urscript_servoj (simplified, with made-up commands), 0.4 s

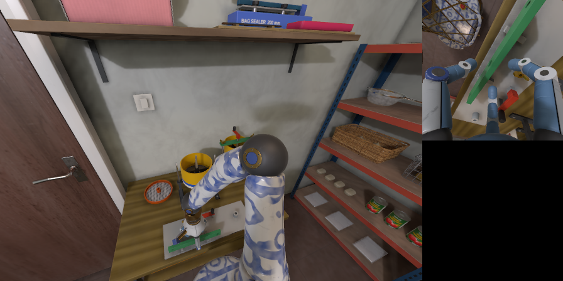R joints 31 26 54 140 -44 31 59, 342 89 914, 1 0 -100, 100 0 1, 58, tips 0 -37 147, 32 19 147, -32 19 147. Torso joints 575. Base. Camera 25 123 1621, 80 -27 -53, -32 -95 0
servoj([0.5406, 0.4557, 0.9380, 2.4429, -0.7646, 0.5378, 1.0351])
rq_move(150)
set_thumb([0.000, -0.037, 0.147])
set_index([0.032, 0.019, 0.147])
set_middle([-0.032, 0.019, 0.147])
set_torso([0.575])
set_base([0.000, 0.000, 0.0000])

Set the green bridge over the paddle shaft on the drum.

servoj([0.2949, 0.4862, 0.8153, 2.3936, -0.8549, 0.6366, 1.2382])
rq_move(193)
set_thumb([0.000, -0.024, 0.147])
set_index([0.021, 0.013, 0.147])
set_middle([-0.021, 0.012, 0.147])
